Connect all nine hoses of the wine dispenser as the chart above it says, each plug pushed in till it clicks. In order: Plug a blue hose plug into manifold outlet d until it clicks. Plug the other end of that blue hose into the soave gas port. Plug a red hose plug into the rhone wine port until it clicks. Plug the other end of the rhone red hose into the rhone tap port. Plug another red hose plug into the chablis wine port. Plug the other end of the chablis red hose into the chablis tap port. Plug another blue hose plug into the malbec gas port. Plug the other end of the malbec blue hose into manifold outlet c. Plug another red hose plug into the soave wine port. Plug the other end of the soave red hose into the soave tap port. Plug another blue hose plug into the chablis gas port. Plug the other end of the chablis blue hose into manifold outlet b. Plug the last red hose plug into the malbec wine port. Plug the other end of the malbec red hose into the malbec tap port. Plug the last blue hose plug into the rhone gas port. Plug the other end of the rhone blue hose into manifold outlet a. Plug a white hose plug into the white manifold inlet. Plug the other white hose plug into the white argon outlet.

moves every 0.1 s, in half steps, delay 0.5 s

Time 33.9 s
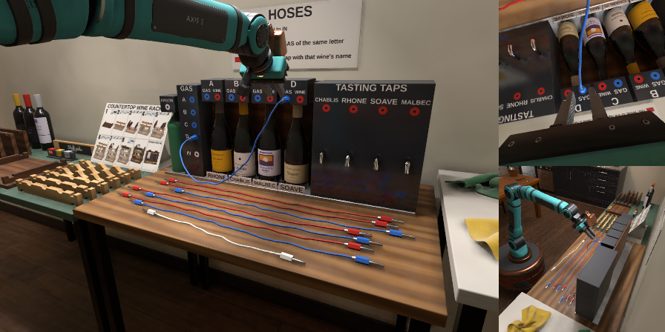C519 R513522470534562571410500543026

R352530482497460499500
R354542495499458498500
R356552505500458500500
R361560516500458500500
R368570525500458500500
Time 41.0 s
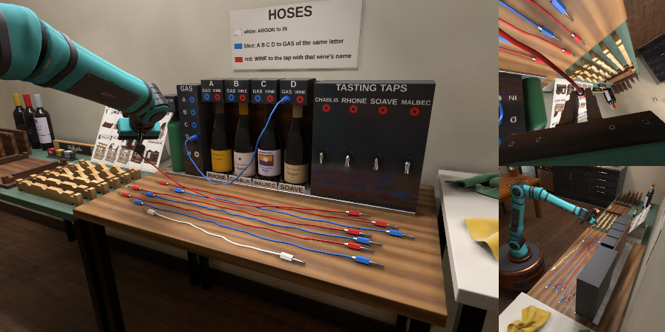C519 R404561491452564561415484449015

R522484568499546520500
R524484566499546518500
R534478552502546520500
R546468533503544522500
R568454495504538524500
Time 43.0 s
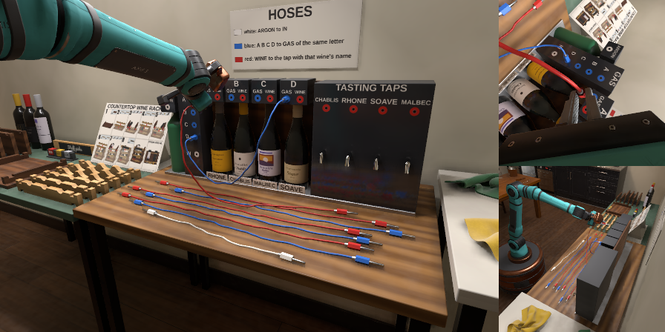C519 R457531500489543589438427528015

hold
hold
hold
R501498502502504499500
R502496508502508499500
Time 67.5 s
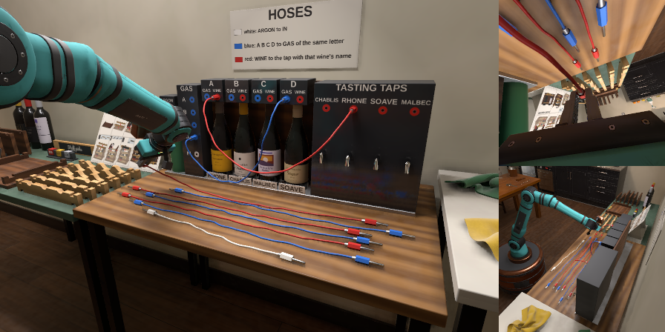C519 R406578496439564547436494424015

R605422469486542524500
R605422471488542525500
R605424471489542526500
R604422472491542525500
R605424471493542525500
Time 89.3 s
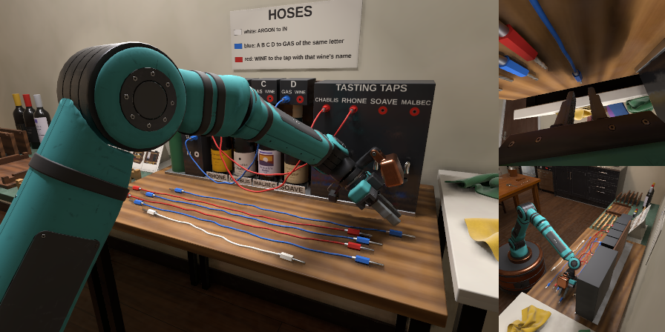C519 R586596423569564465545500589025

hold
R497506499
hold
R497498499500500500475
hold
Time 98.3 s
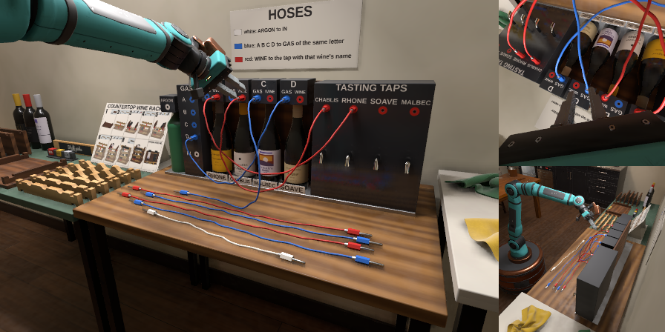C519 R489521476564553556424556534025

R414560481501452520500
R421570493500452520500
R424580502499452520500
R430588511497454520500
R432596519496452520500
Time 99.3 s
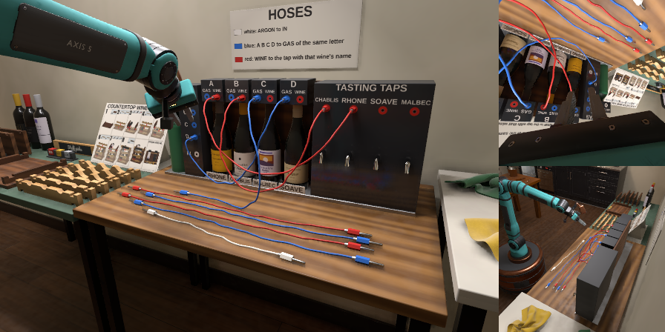C519 R451541461501563578405525481025

R442602528489452517500
R454602540491452515500
R472602556491452513500
R499598574492452509500
R522590588495454506500
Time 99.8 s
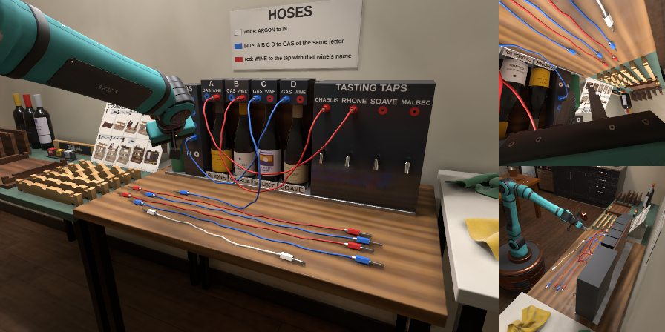C519 R439559465472564571412513454025

R536580593497458503500
R541570590498464501500
R536556573500470500500
R530540557500478500500
R520524537500486500500
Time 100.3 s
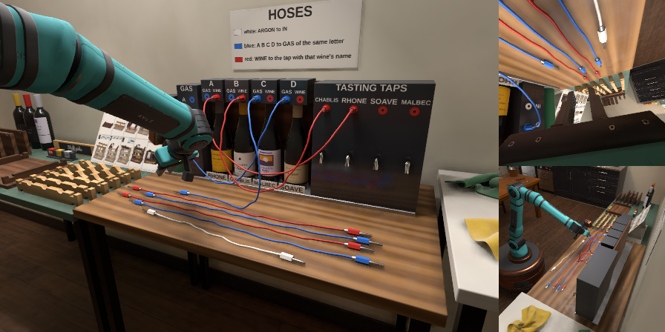C519 R431580474446565553431502428025

R513514523500492500500
hold
hold
hold
hold
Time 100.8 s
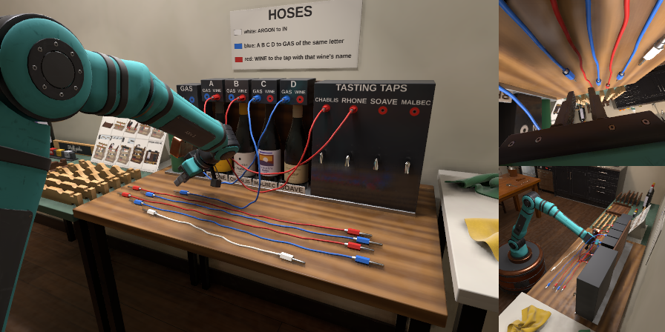C519 R439594491434565537451500413025

hold
hold
hold
R498510501501494502500
R498524501501488502500
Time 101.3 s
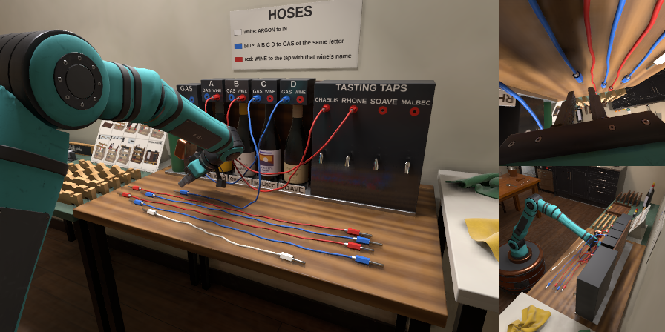C519 R440596494432565535454500411025

R497536504501488502500
R498538501501490502500
R498532501
R499526498
R499516498
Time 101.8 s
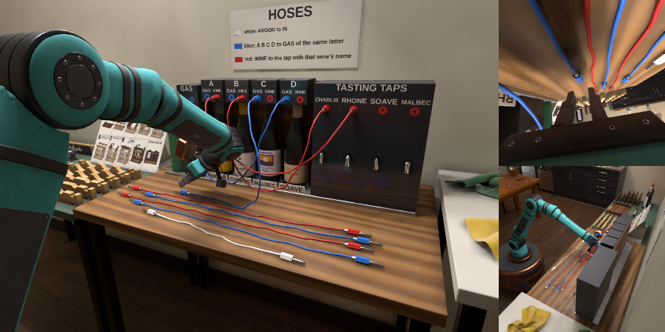C519 R440596494432565534455500411025

hold
hold
hold
R499498498500500500475
hold
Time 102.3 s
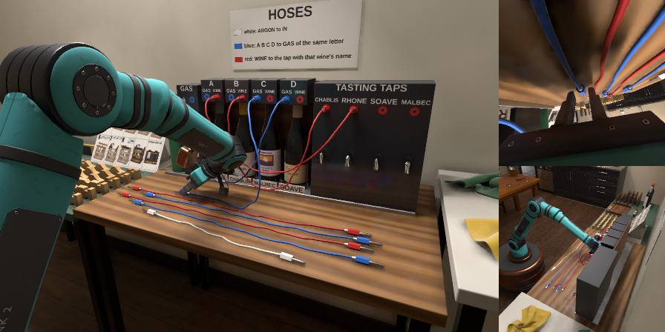C519 R440603495429564530460500408025

R499498498
hold
R498486494500502500500
R493466483500506500500
R482456464502514499500
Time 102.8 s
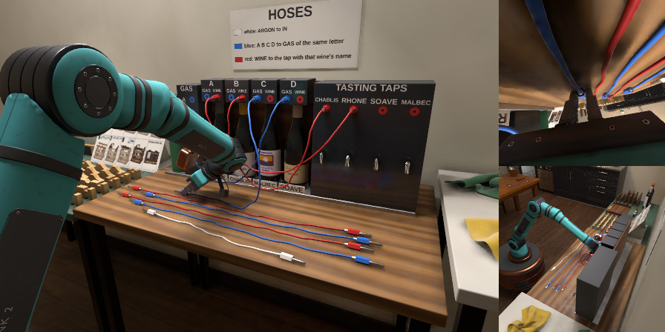C519 R440604495429564531460500408015

R471460439502528499500
R460478419499538498500
R455488408500546500500
R453492409499548498500
R455488412500548500500
R461474431500548500500
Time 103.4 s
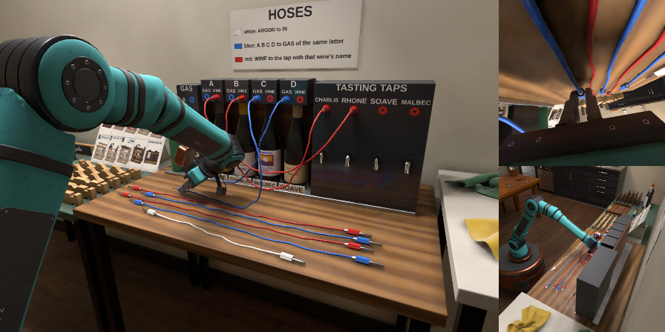C519 R438600492431564534456500410015

R471454456500548500500
R483432486500548500500
R490414512498548499500
R495404526500550500500
R497398534500550500500
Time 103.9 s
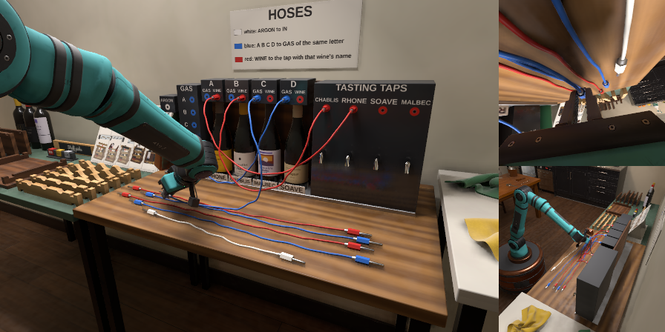C519 R429598475445564553431500428015

R497396535501550498500
R497394536501548498500
R497398535501548498500
R499402537502546501500
R501408539502546500500
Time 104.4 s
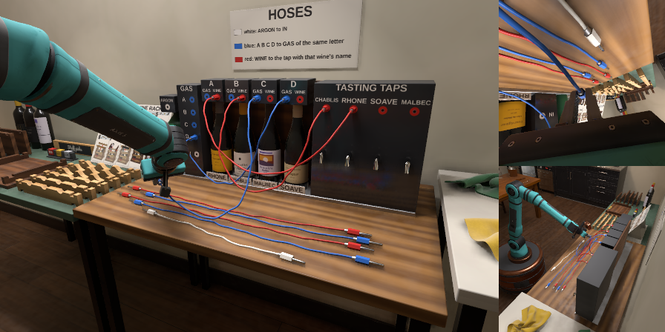C519 R426582475468564569409499459015

R507418544502544500500
R513428554502544500500
R522442565502546500500
R528456577504546500500
R538472589504544498500
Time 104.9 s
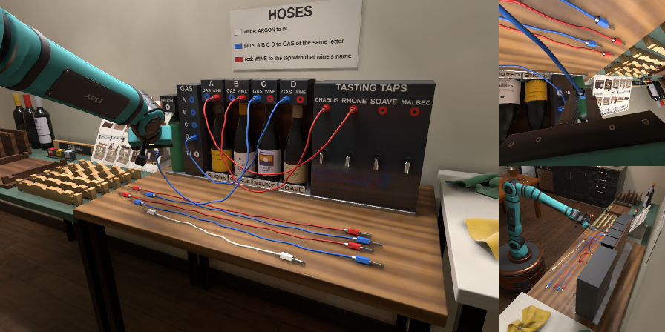C519 R426564482490565575401500487015

R543488597504542497500
R547500598504538499500
R548508593502534499500
R540510577502528499500
R531508559502520499500
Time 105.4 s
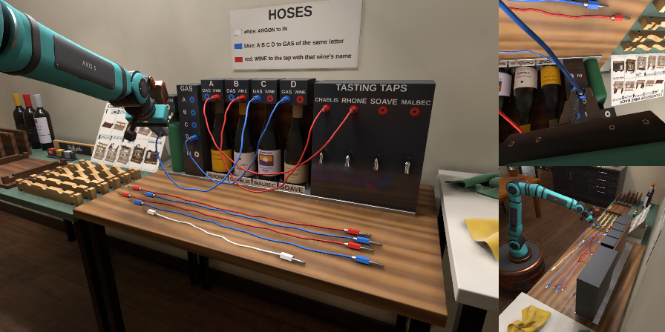C519 R429552494513564575402499518015

R520504537502514499500
R515500522502508499500
R507498510
hold
hold
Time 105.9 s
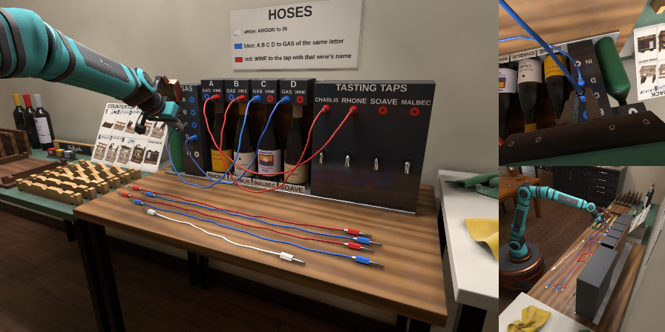C519 R438553513531564571409500541015

hold
hold
R505498506502500499500
R511498517
R514498524
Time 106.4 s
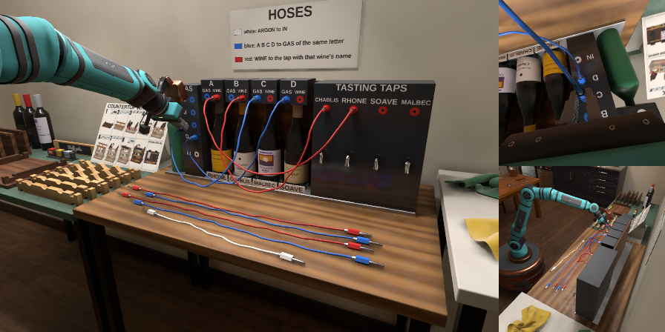C519 R440554518535563569411500545015

R516498528
R516496528
R516498528
R516496528
R517496529
R520496530
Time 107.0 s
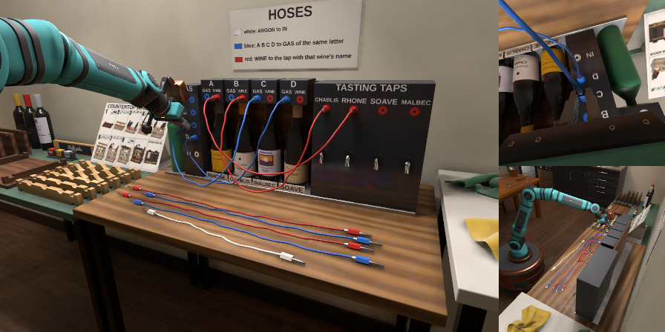C519 R441554521535562570411500545015

R518496531
R514498522
R505498506504500498500
R503498501
hold
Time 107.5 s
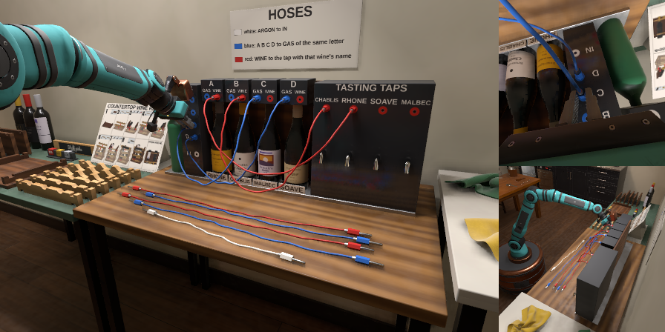C519 R444554525535563569411500545015

hold
hold
hold
hold
R502498499
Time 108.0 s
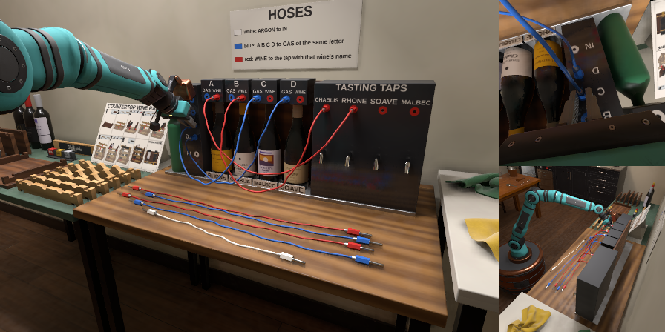C519 R445554528535563569411500545015

R501498497502500499510
hold
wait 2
R501492493
R491488478
R481480458
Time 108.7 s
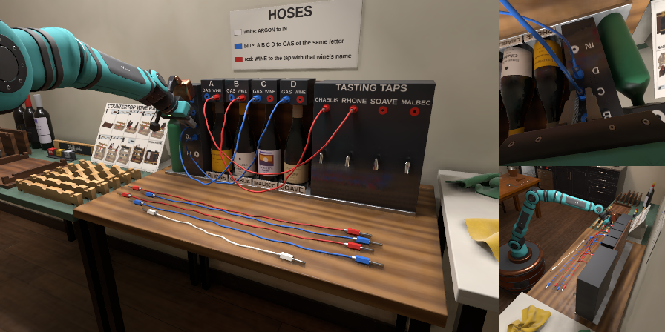C519 R445554528535562570411500545025

R465470428498500501500
R454462405
R441462389496496502500
R429466383496490502500
R421478383496480502500
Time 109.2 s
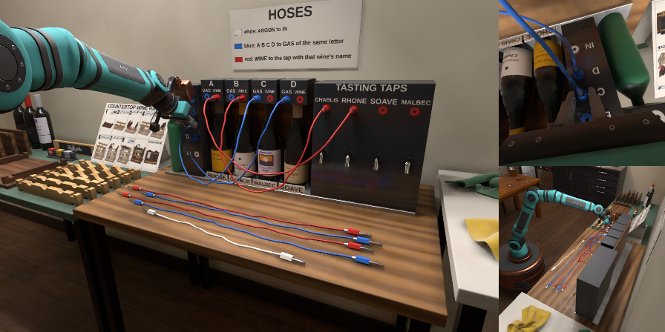C519 R445554527536562570411500545025

R413490389496472502500
R409504401498462501500
R410516418498456501500
R416526434500452500500
R422534449499450502500
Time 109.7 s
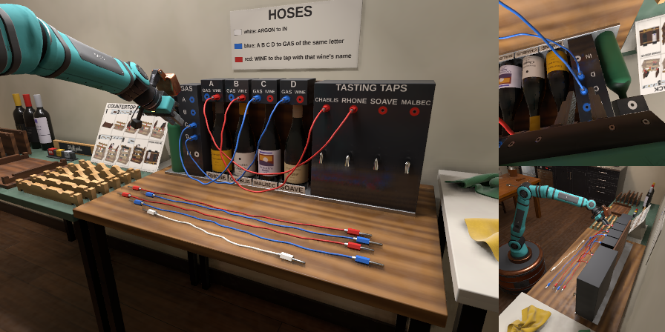C519 R435548509534563570410500544025

R427538464498450502500
R434542475498450502500
R441544488500450502500
R446546498500450502500
R451548507502450500500
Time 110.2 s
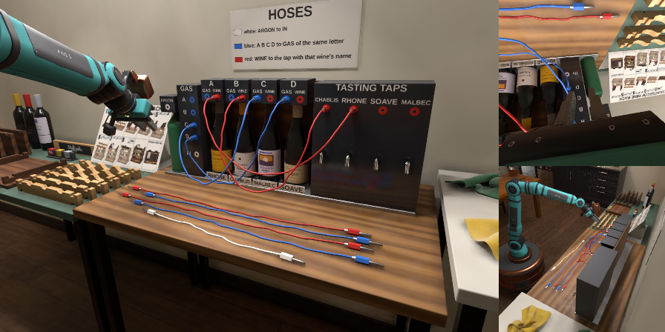C519 R416550490514564576401501517025

R454552512502450500500
R454552515502450500500
R454552516499450502500
R453552517499450502500
R457552518501450503500
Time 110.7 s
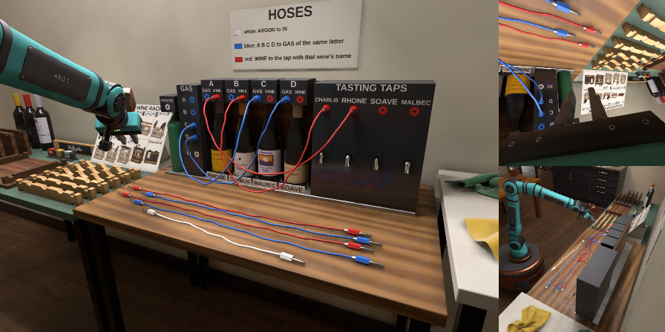C519 R404558486490565576401500486025

R464556522501450503500
R473560528502450501500
R488566541500450500500
R504574552500450500500
R520576563499452501500
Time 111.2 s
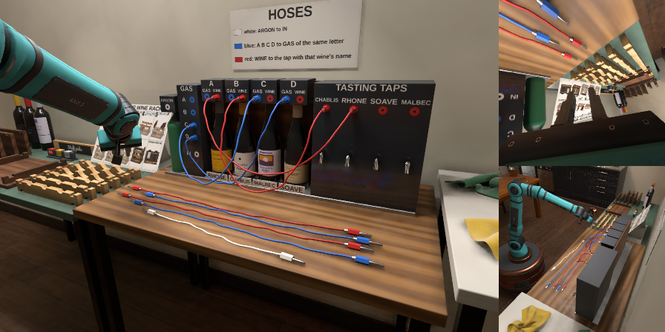C519 R394569488465565568411501454025

R528576566500456503500
R529564559501464502500
R524548544501474502500
R518530529500482500500
R510516517500488500500
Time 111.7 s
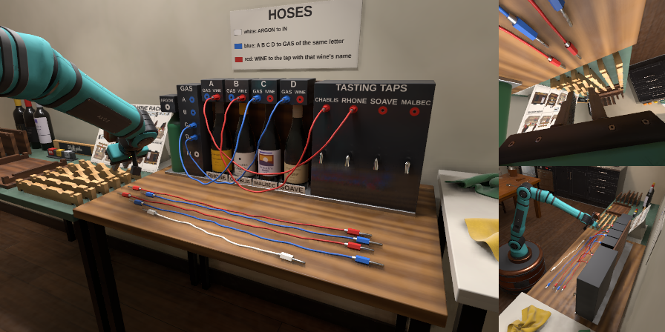C519 R389582495444565552432501426025

hold
R502502504
R502498499
hold
hold
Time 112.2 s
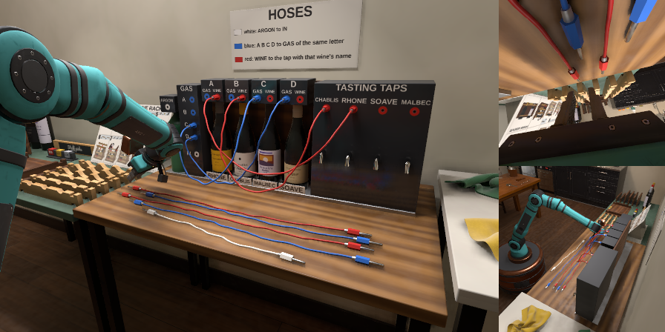C519 R394594506433564537452500412025

hold
R502510499
R502526499
R502536499
R502536499
R501530497500498500500
R501524497
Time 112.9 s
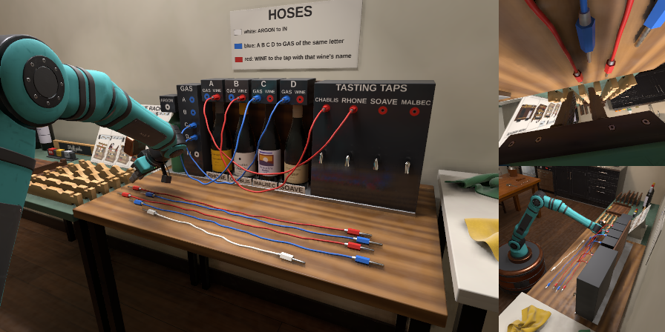C519 R395596508432564535455500411025

R501516497
hold
hold
hold
R501496497500500500476
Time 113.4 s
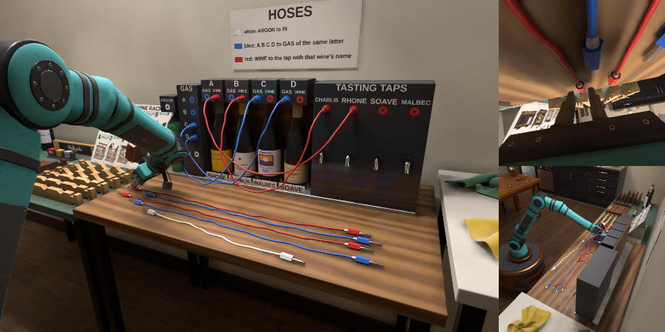C519 R395603508432564535455500411025

hold
hold
hold
R499482498501502502500
R497454495
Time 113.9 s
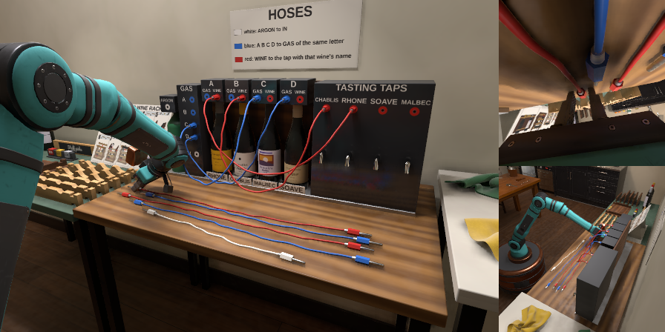C519 R395604508432564534455500411025

R493428481498510501500
R482412460495524503500
R472412438493536504500
R467416425492544507500
R483420421491546508500
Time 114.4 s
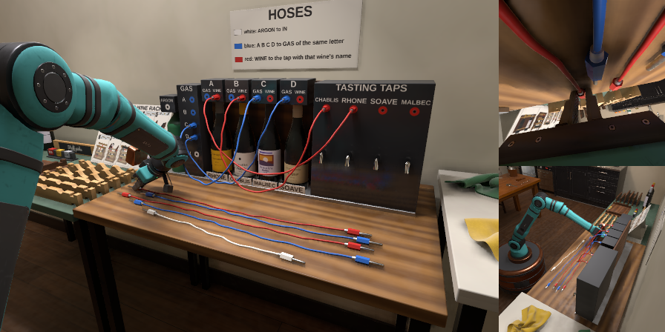C519 R395604508431564534455500411015

R512422422488546511500
R551422426487542513500
R586426434487538512500
R610430444488534513500
R622432448488530514500
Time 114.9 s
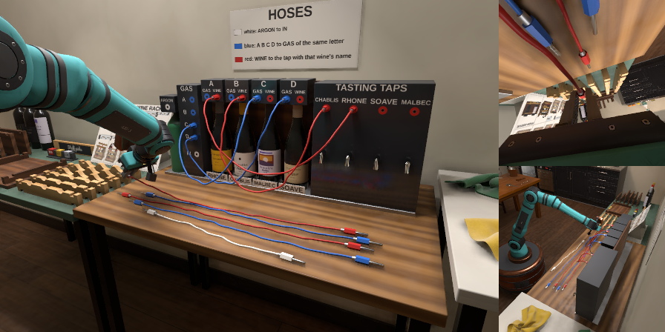C519 R391588498438564545439495421015

R625432451491528516500
R626432451490528515500
R627432450490528515500
R626434451490528517500
R626434451493528517500
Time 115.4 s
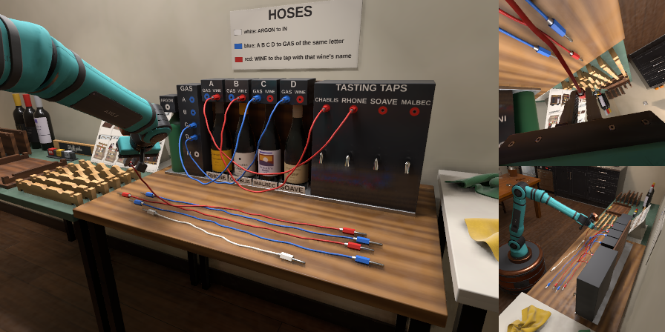C519 R403573485446563556420483442015

R625434452494528517500
R626434452495530517500
R627432451493530517500
R626434453494530517500
R627434452495528517500
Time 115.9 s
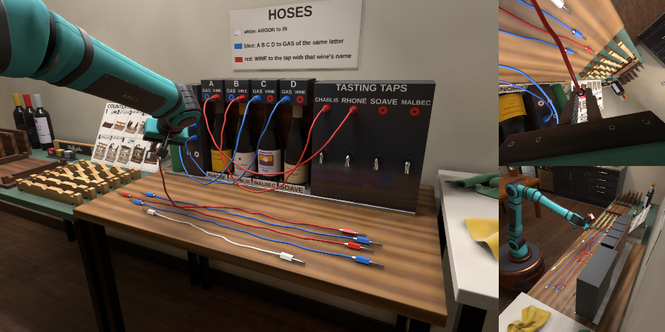C519 R429560475450561562413469460015

R626434451496528517500
R625432450498528518500
R624432450499528518500
R625434452500530518500
R626436457500530520500
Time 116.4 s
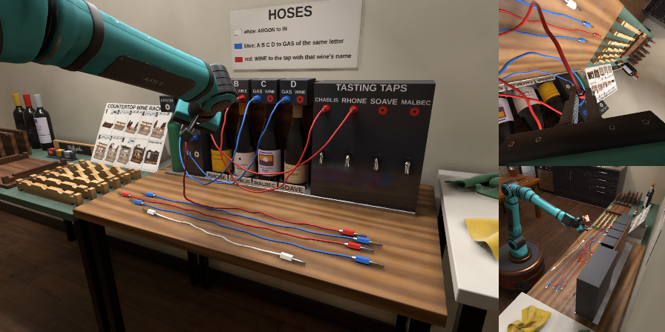C519 R455547466456558569412457480015

R630440464501532520500
R632448481502534520500
R632460501503536522500
R627472526504536522500
R620488549507536521500
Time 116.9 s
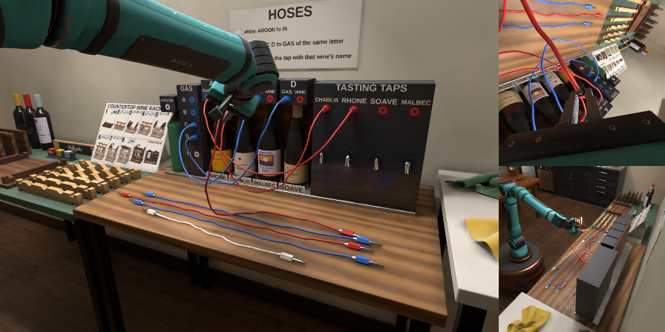C519 R480534456463554576416445498015

R609500563508536519500
R598510575508536517500
R582514574508532514500
R564514565508526510500
R545510549507520508500
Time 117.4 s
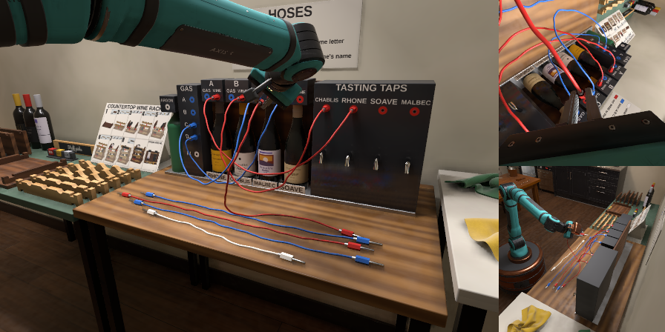C519 R507525455474548584427433516015

R529504531
R515502519503508503500
hold
R500498504500502500500
hold
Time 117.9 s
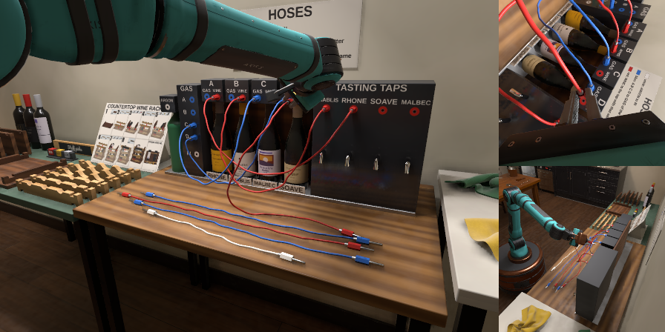C519 R525528469488541590440425527015

hold
hold
hold
hold
R495496498
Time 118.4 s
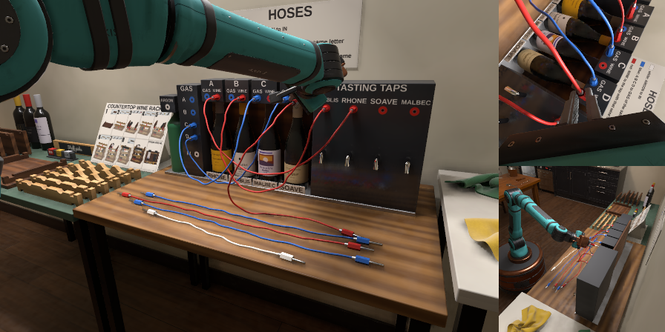C519 R528529472491540591442423528015

R493496499
hold
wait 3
R500498509500504500500
R503498519500506500500
R505498529500506500500
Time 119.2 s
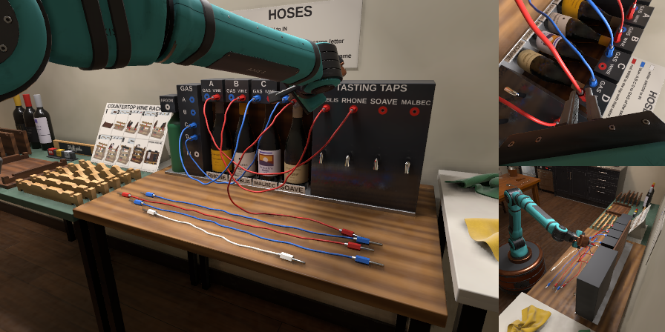C519 R528528472492540591442423528015

R509498531
R512498532
R514498531
R514496531
R514496531
R515498537
R513498534
